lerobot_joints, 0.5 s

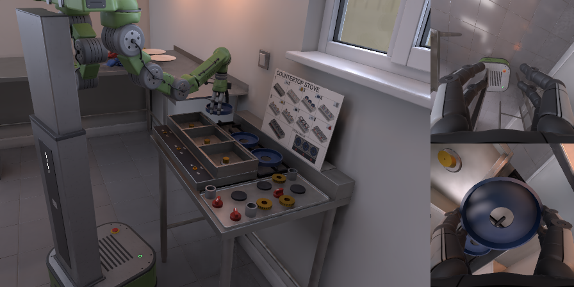R joints -4 33 17 65 117 151 92, 619 -159 139, 1 0 -100, 88 48 1, 126, tips 19 -74 146, 18 71 147, -18 71 146, -18 -73 146. L joints 88 -59 84 86 122 145 -143, 90 454 121, 0 0 -100, 100 6 0, 60, tips 18 38 147, 18 -38 146, -18 -38 146, -18 38 146. Torso joints 752. Base. Camera -552 -1326 728, 63 64 -43, 73 -68 5
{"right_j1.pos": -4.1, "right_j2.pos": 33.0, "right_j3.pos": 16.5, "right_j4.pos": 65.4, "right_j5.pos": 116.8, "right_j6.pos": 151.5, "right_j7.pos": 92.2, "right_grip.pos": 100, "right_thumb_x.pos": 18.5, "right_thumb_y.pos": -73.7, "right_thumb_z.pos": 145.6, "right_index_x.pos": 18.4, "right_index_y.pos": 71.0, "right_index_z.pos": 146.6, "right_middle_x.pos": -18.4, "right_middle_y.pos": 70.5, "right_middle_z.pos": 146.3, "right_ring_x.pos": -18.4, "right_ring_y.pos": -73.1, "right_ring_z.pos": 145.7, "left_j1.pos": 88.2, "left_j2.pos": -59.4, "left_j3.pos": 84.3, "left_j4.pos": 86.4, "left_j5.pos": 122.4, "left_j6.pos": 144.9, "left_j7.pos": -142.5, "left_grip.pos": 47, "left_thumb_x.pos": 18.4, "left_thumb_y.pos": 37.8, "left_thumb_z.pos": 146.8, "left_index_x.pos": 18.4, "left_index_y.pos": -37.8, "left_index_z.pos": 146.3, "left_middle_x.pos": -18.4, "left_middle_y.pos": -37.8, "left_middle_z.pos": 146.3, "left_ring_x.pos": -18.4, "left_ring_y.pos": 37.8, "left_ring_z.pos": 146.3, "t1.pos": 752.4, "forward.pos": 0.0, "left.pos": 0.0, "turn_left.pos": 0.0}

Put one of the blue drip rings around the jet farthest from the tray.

{"right_j1.pos": -9.3, "right_j2.pos": -4.7, "right_j3.pos": 60.6, "right_j4.pos": 62.7, "right_j5.pos": 104.0, "right_j6.pos": 165.4, "right_j7.pos": 80.8, "right_grip.pos": 90, "right_thumb_x.pos": 18.5, "right_thumb_y.pos": -56.7, "right_thumb_z.pos": 150.6, "right_index_x.pos": 18.4, "right_index_y.pos": 46.0, "right_index_z.pos": 151.6, "right_middle_x.pos": -18.4, "right_middle_y.pos": 39.2, "right_middle_z.pos": 151.8, "right_ring_x.pos": -18.4, "right_ring_y.pos": -39.2, "right_ring_z.pos": 151.8, "left_j1.pos": 88.1, "left_j2.pos": -59.4, "left_j3.pos": 84.2, "left_j4.pos": 86.4, "left_j5.pos": 122.4, "left_j6.pos": 144.9, "left_j7.pos": -142.4, "left_grip.pos": 48, "left_thumb_x.pos": 18.4, "left_thumb_y.pos": 37.6, "left_thumb_z.pos": 147.0, "left_index_x.pos": 18.4, "left_index_y.pos": -38.5, "left_index_z.pos": 147.1, "left_middle_x.pos": -18.4, "left_middle_y.pos": -38.5, "left_middle_z.pos": 147.1, "left_ring_x.pos": -18.4, "left_ring_y.pos": 38.5, "left_ring_z.pos": 147.1, "t1.pos": 752.4, "forward.pos": 0.0, "left.pos": -0.1, "turn_left.pos": 0.0}
